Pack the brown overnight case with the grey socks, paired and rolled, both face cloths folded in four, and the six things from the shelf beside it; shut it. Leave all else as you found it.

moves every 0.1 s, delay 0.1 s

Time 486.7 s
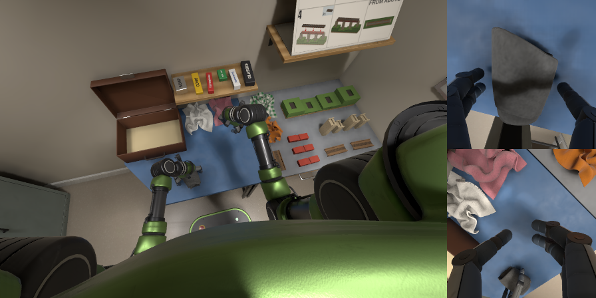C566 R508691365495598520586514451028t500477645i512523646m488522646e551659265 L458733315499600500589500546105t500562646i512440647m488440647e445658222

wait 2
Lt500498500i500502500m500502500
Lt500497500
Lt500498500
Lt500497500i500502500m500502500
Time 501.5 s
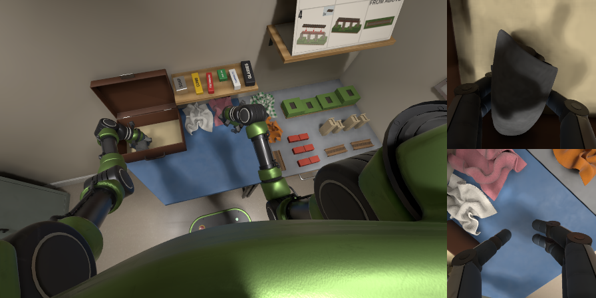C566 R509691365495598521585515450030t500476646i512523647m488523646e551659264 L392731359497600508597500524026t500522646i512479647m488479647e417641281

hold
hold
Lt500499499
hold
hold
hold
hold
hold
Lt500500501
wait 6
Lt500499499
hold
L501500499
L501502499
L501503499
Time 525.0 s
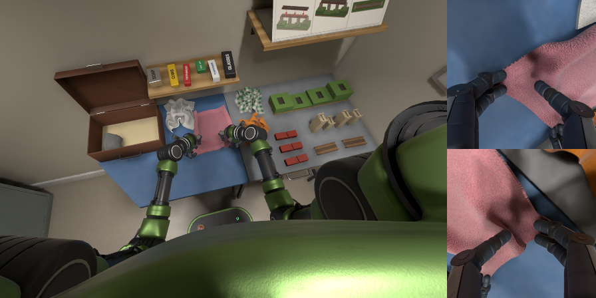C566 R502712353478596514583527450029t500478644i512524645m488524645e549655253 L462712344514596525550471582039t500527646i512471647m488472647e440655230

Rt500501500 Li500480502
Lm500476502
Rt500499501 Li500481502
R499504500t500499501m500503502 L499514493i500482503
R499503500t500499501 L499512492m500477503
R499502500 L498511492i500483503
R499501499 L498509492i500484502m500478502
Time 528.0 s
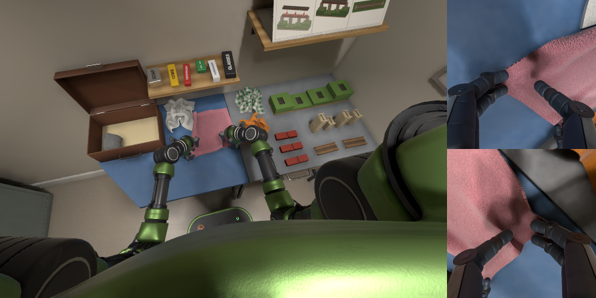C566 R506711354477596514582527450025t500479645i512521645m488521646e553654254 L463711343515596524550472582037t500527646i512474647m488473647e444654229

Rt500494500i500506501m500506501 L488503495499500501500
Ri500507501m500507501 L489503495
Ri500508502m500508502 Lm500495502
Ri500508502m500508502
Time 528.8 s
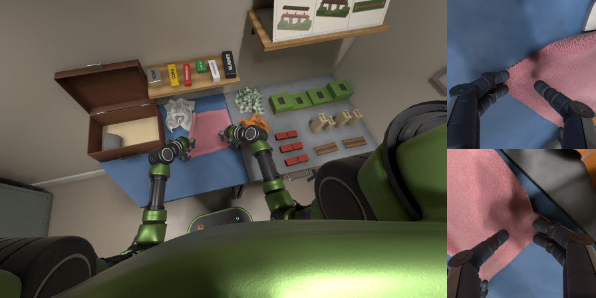C566 R503710357477596514582527450034t500473645i512525646m488524646e550653257 L456710344514596523550473582036t500527646i512474647m488474647e441653231

Ri500507502 Li500497500
hold
R501502499t500501500i500504501m500504501 Lt500499500i500499500m500498501
R501501499499500498500t500502500i500499500m500499500 L501500499498500501500i500501500m500499500
R501500499497500495500t500500501 L501499499495500503500m500499500
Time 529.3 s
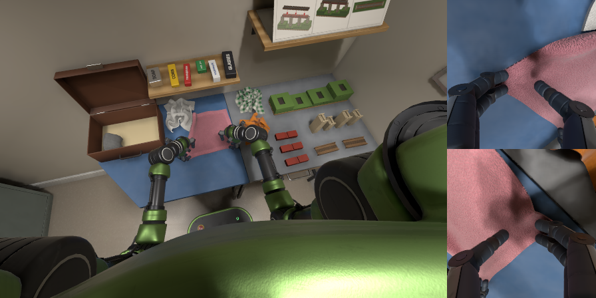C566 R503710357477596514582527450037t500473645i512527647m488527647e550653256 L456710344514596523550473582036t500527646i512473647m488474647e441653231

R500499500495500492500t500502500i500498500m500498500 L500499500492500505500m500499500
R501499503494500491500t500499500 L499499500491500506500m500499500
R501501504494500490500t500500499 L499501499490500506500m500501500
R501502504494500490500t500499500 L499502498490500506500i500501500
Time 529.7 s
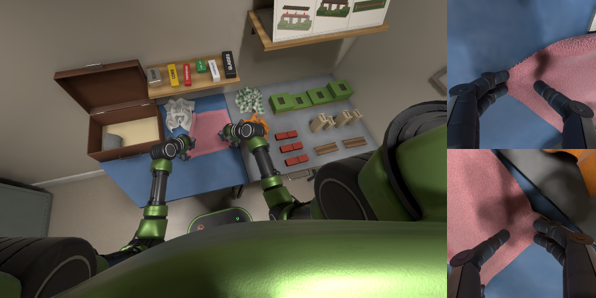C566 R503710357486599509584517449034t500474645i512525647m488525647e549653259 L456710344509599514551483584035t500526646i512474647m488473647e441653234

R500504503494500490500m500501500 L499504499490500506500
R499505502494500490500 L500505500490500506500
R499504501496500492500i500501500 L500504500493500505500
hold
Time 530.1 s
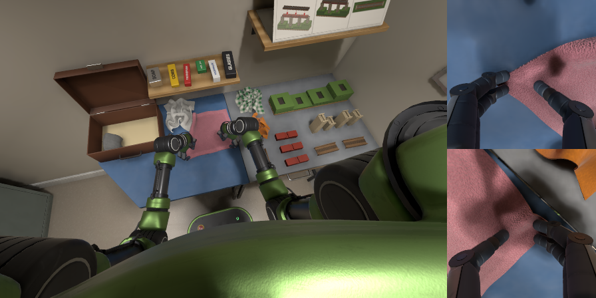C566 R503711358497600501585503448034t500473645i512524646m488524646e547653265 L456711344502600502552497585034t500526646i512475647m488475647e442653240

hold
Rt500501500 L500501499
hold
Li500499500
hold
R500502499 L500502499m500499500
Ri500502501
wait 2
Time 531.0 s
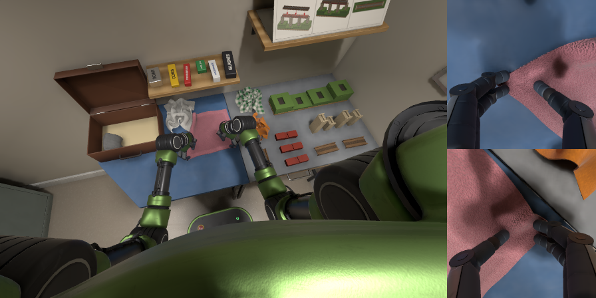C566 R503712358500600501585500448034t500474645i512525647m488525646e547653267 L456712344500600501552499585034t500526646i512475647m488475646e442653242

R501502499m500501501
Rt500501500i500499500m500499500 L500502500t500499500i500501500m500501500
R500502500t500508498i500494499m500494499 Lt500492498i500506499m500506499
R499502500t500516495i500488497m500488497 L501502501t500484495i500512497m500512497
R498502501t500524490i500481494m500481494 L502502502t500475490i500519494m500519494
R497501501t500524489i500480493m500480493 Lt500475489i500520493m500520493
R497501501t500516493i500485495m500485495 L502501502500500500500t500483492
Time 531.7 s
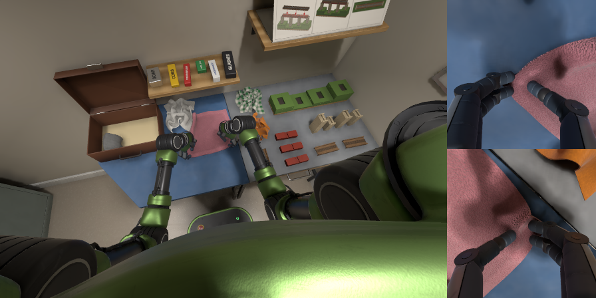C566 R503712359500600500585500448010t500488641i512515644m488515644e546653268 L456712344500600500552500585010t500512641i512485644m488485644e442653243

R497500500t500509497i500490497m500491497 L502500502t500494499i500508498m500507499
R498501500t500507498i500491498m500493498 L502501502t500517510i500489506m500489506
R498501500t500511496i500489496m500491497 L502502502t500515509i500490506m500490506
R497501501 L502503502
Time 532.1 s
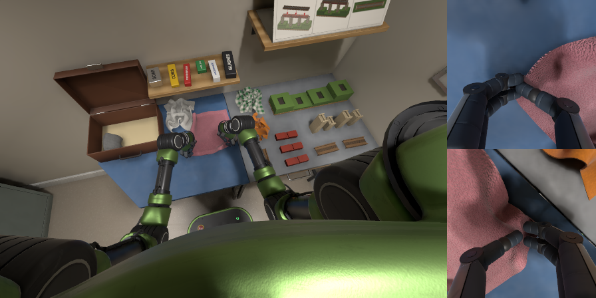C566 R502712359500600500585500448000t500493640i512511644m488509643e546653268 L456712345500600500552500585000t500503639i512494642m488493642e442653243

R497502501t500514493i500485494m500487495 L501504501t500506503i500498501m500494503
R497502502t500515492i500484493m500486494 L501504501t500499500i500505499m500500501
R497502502m500485494 L502503502t500492496i500511496m500506498
Rt500516492 Lt500483491i500518492m500513494
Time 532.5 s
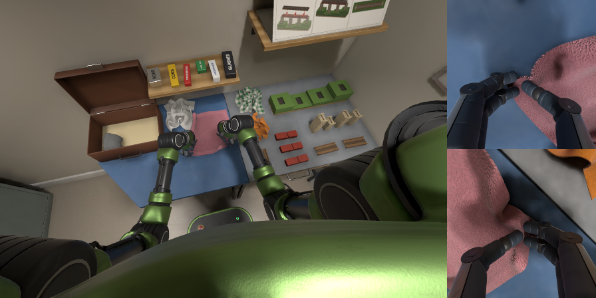C566 R499715357500600501585500448000t500493640i512511644m488509644e543655267 L454715343500600501552499585003t500508643i512487646m488491644e440655242

Lt500481489i500518491m500516493
Lt500485492
Ri500483493 Li500512494
R500502499m500485493 Li500512494m500512495
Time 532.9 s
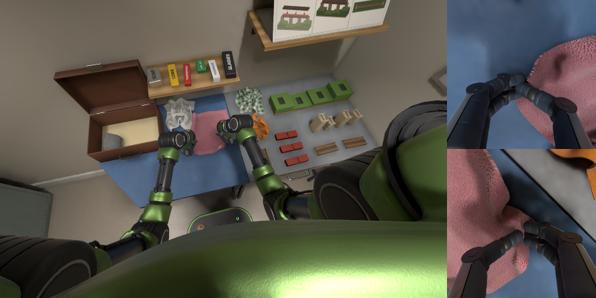C566 R501712360500600500585500448000t500494641i512511644m488509644e546653270 L457713347500600500552500585000t500500639i512496642m488496642e442653245

L500502499
Lt500487493
Li500513494
Rt500517491
L500503499t500487492m500513494
hold
R500501499 L500502499i500513493
Ri500482492
R500502499
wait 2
L500502498t500487493i500513494m500512495
L500502497t500495498i500506498m500505499
L499502497t500508504i500495502m500495503
L499502496t500515506i500490503m500489504
L498502495t500519505i500487502m500484504
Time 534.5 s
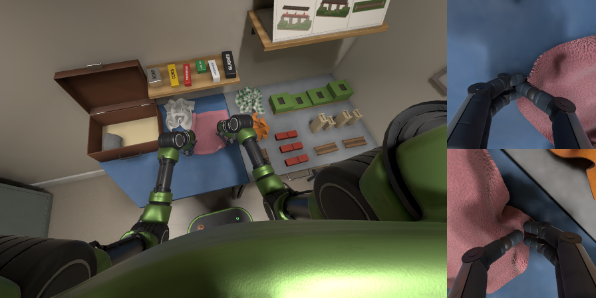C566 R501712360500600501585500448000t500494641i512511644m488509644e546653270 L457713347500600501552499585000t500501641i512496644m488497643e442653245

L498502495t500517505i500492502m500486504
L498502496t500522504i500490501m500480504
L499502497i500495501m500482504
L499502497t500523502i500493500m500482502
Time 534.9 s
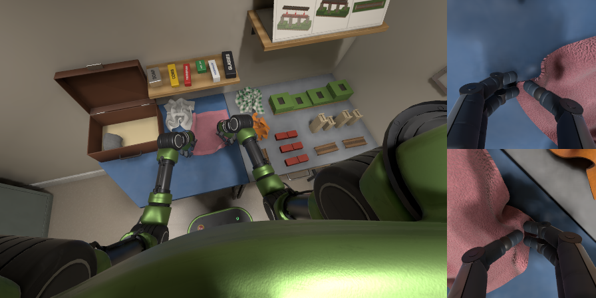C566 R501712360500600501585500448000t500494641i512511644m488509644e545653270 L456712346500600501552499586010t500513644i512485646m488487645e442653244

L499503496t500518502m500496500
L498503496t500517501i500494500m500496499
L498502496t500515500i500493500m500496499
Lm500498499
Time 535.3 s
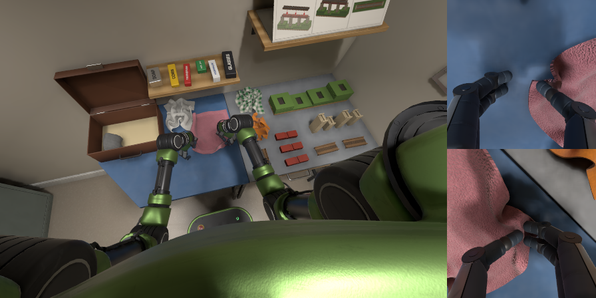C566 R501712360500600501585500448000t500494641i512511644m488509644e545653270 L456712345500600501552499585039t500531645i512478647m488473647e442653243

L499502497t500507500
Lt500502501m500501500
Lt500499501
Lt500496501
Lt500494501
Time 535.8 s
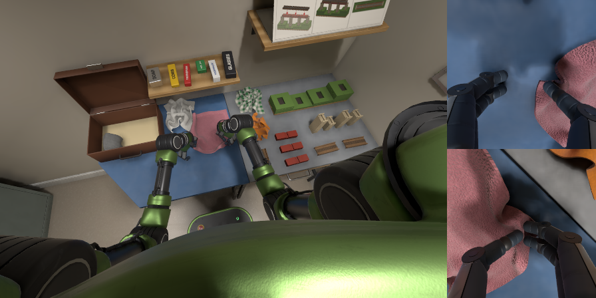C566 R501712360500600501585500448000t500494641i512511644m488509644e546653270 L456712344501600501552499586051t500540646i512472647m488472646e442653243

Lt500492500
Lt500491500
Lt500491500
Lt500492500
Lt500493499
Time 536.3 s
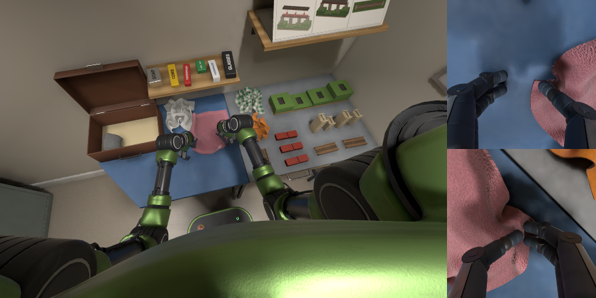C566 R501712360500600501585500448000t500494641i512511644m488509644e545653270 L456712345501600501552499585043t500532646i512472647m488472646e442653243

Lt500494499
hold
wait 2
L499501497496500502500t500499500
L499500496493500504500
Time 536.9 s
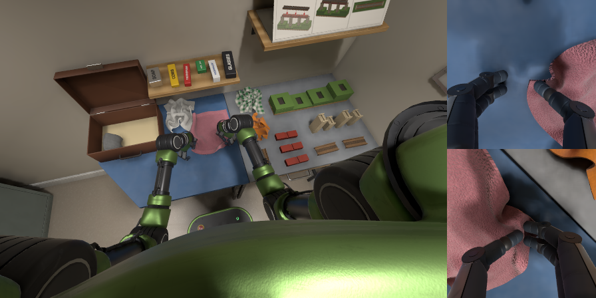C566 R501712360500600501585500448000t500494641i512511644m488509644e545653270 L456712344501600501552499585038t500527645i512472647m488472646e442653243

L498500495492500505500t500500501
L497500493493501504500t500501501
L496501490495501503500
L495501486t500501500
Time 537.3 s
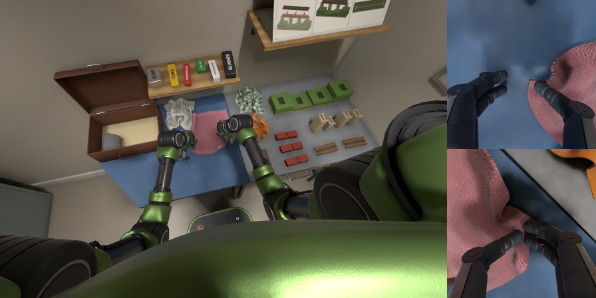C566 R501712360500600501585500448000t500494641i512511644m488509644e545653270 L455711343496600494552507585038t500527646i512472647m488472646e442653245

L493502484498500501500t500501500
L493502482
L492502482
L492502481
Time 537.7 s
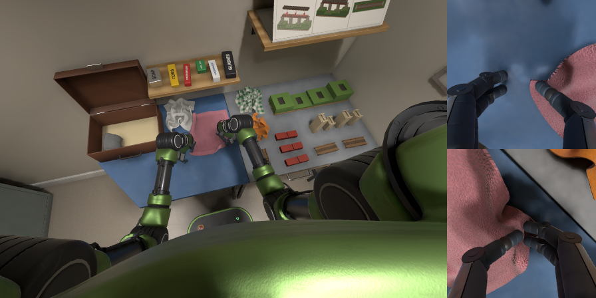C566 R501712360500600501585500448000t500494641i512511644m488509644e545653270 L453711339495600492552509585040t500529646i512472647m488472646e442653242

L492502483
L494502486
L496502490
hold
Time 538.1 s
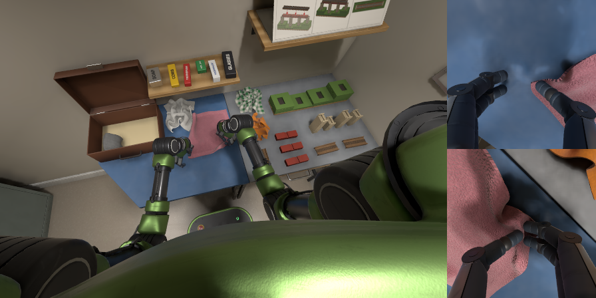C566 R501712360500600501585500448000t500494641i512511644m488509644e545653270 L451711334495600492552509585040t500529646i512472647m488472646e441653237

hold
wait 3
L500498498500500500500
L500495498500501499500
L501494500501502499500
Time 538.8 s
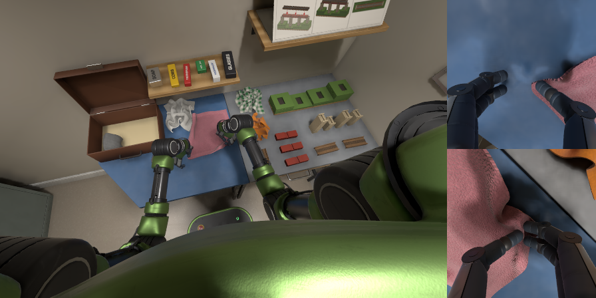C566 R501712360500600501585500448000t500494641i512511644m488509644e545653270 L450711333495600492552509585040t500529646i512472647m488472646e441653236

L503495503502502499500
L507498508502503499500
L512499513502503499500
L516500518501503499500
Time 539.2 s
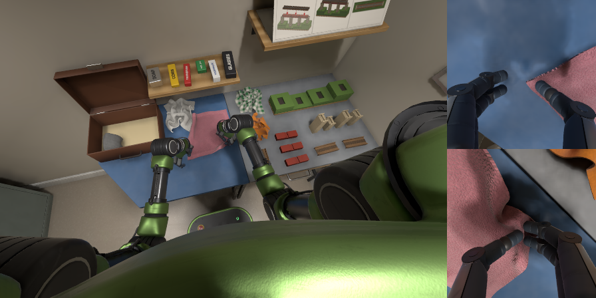C566 R501712360500600501585500448000t500494641i512511644m488509644e546653270 L452709334496600494554507584040t500529646i512472647m488472646e441653236

L518500521501502499500
L518500522502502499500
L517501520502503499500
L513502514
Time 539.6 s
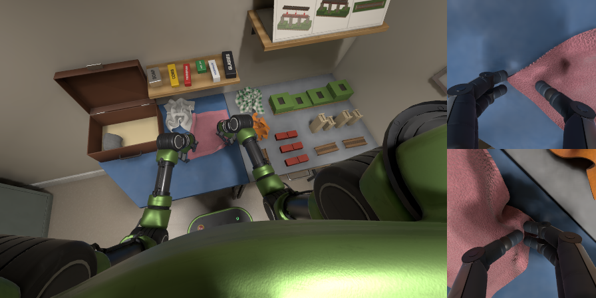C566 R501712360500600501585500448000t500494641i512511644m488509644e546653270 L457710341497600495557505582040t500529646i512472647m488472646e442653243

L508502509501502499500
L504505503501501499500
L501507501501501499500
L500506500
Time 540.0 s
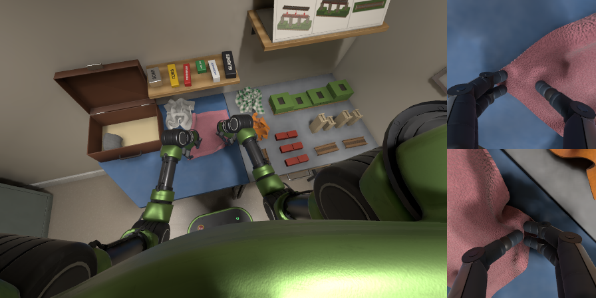C566 R501712360500600501585500448000t500494641i512511644m488509644e546653270 L461711345498600497559504581040t500529646i512472647m488472646e442653246

Lt500501500
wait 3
L500503499
Lt500503501
L500504499
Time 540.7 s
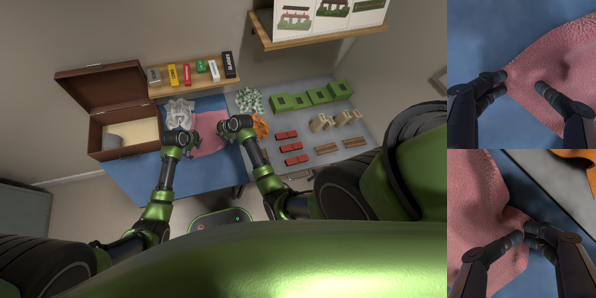C566 R501712360500600501585500448000t500494641i512511644m488509644e545653270 L461712345499600498559503580039t500527645i512472647m488472646e442653247

hold
Lt500504501m500500501
L499503498
Lt500505501
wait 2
L500503499t500498500i500502500m500503500
Lt500492498i500507499m500507498
L501504500t500483495i500513497m500514496
L501503500t500474490i500520494m500521493
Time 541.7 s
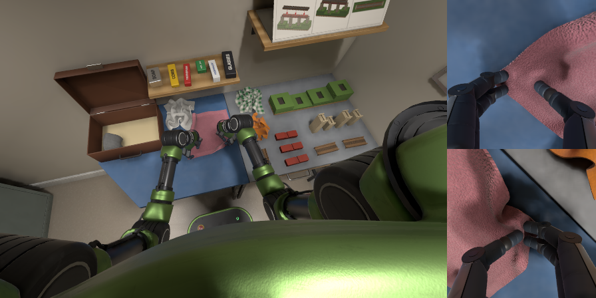C566 R501712360500600501585500448000t500494641i512511644m488509644e545653270 L461712346499600498559503580033t500525644i512475646m488476646e442653247

L501503500t500476489i500520493m500520493
L501502500t500485494i500514496m500514496
L501501501t500495500i500506499m500506499
L501502501t500503504i500500502m500500502
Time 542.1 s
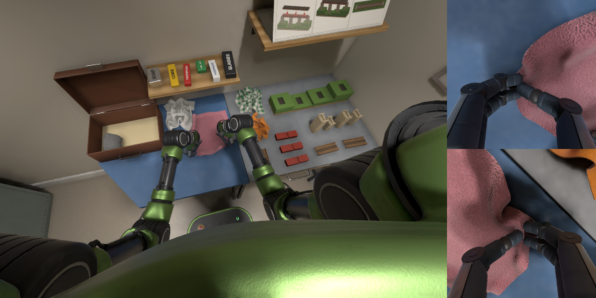C566 R501712360500600501585500448000t500494641i512511644m488509644e546653270 L461713345498600497559503580000t500502636i512493641m488494641e443653247

L501503501t500504504i500499502m500499502
L501504501t500506505i500498503m500498503
Lt500504504m500499502
L501504501
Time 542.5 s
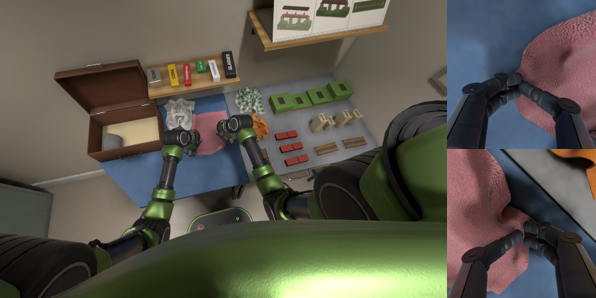C566 R501712360500600501585500448000t500494641i512511644m488509644e545653270 L462713346498600498559503580000t500505640i512492643m488493643e443653248

L501504500t500496499i500504500m500505500
L501504501t500495498i500505499m500505499
L501503500t500489494i500510496m500510496
L501503500t500488494i500510496m500510496
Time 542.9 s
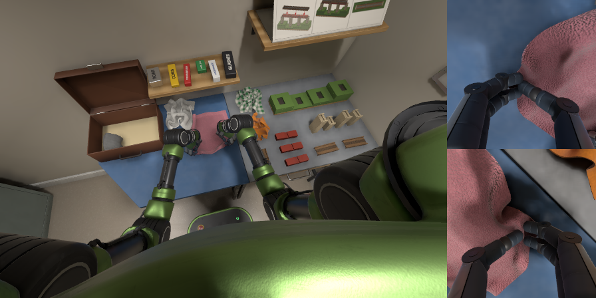C566 R498715357500600501585500448000t500494641i512511644m488509644e543655267 L460715344498600498559503580000t500504641i512494643m488495643e440655246

Lt500486492i500512495m500512495
Rm500484493 L501503499t500486492i500512495m500513495
L500504499i500512494
Li500512494
Lt500486492m500513494
hold
